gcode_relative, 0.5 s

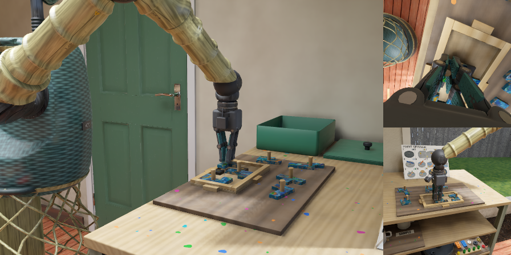R 674 9 65, 0 1 -100, 95 -30 0, 8. Base. Camera 793 -1139 370, -20 96 -18, 98 20 -1

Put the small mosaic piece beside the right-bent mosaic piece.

G91 G1 X-0.8 Y-2.1 Z-10.2 A0.0 B0.0 C0.0 S0.0
